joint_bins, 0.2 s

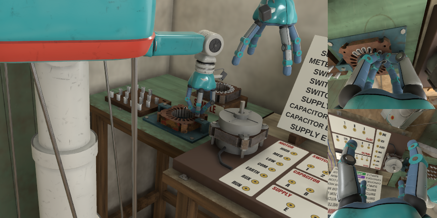R joints 82 22 -80 88 84 -82 -8, 418 -7 322, 0 0 -100, 0 100 0, 126, tips 0 -73 123, 72 0 123, 0 72 123, -72 0 123. L joints 19 1 17 69 -2 -92 145, 418 332 57, -7 -4 -100, 91 -42 -5, 7, tips 0 11 122, 5 0 122, 0 -10 122, -9 0 122. Torso joints 681. Base. Camera -24 -689 534, 28 87 -40, 96 -28 6

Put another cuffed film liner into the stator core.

128 128 128 128 128 128 128 255 128 128 128 128 128 128 128 128 128 128 128 128 128 128 128 128 128 128 128 0 128 126 127 125 127 124 129 130 125 130 128 126 128 128 128 128
